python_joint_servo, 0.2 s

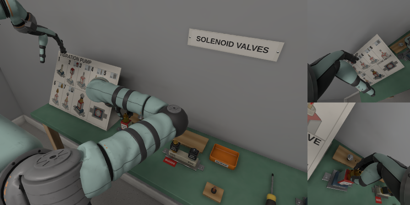R joints 86 39 -70 117 102 -136 161, 468 -57 105, 0 0 -100, 93 -37 0, 17, tips 13 25 104, 20 54 105, 5 54 106. L joints 150 78 -91 128 141 -109 124, 360 154 369, 0 0 -100, -98 -19 0, 81, tips 13 10 103, 18 -89 104, 3 -90 105. Torso joints 232. Base. Camera -1 -476 617, 70 41 -58, 51 -86 1
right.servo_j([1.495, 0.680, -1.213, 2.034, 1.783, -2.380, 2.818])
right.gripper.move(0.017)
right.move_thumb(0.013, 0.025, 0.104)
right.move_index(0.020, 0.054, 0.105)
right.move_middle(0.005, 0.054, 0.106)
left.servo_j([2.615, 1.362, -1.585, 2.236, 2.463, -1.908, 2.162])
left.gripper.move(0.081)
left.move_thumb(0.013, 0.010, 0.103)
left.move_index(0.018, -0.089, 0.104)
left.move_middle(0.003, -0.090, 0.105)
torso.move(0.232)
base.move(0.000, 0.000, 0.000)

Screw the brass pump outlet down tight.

right.servo_j([1.480, 0.683, -1.198, 2.040, 1.765, -2.372, 2.779])
right.gripper.move(0.018)
right.move_thumb(0.013, 0.024, 0.104)
right.move_middle(0.005, 0.055, 0.106)
